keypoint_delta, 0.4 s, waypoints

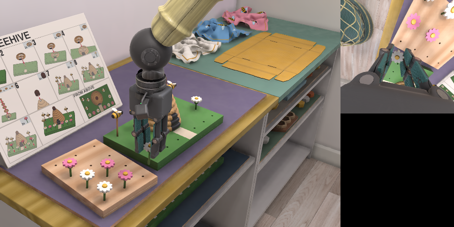R -20 543 821, 2 100 2, -87 1 49, 28. Camera 1414, 2 49 87, 100 -5 0

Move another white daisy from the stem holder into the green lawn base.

R569478626497499496518502490
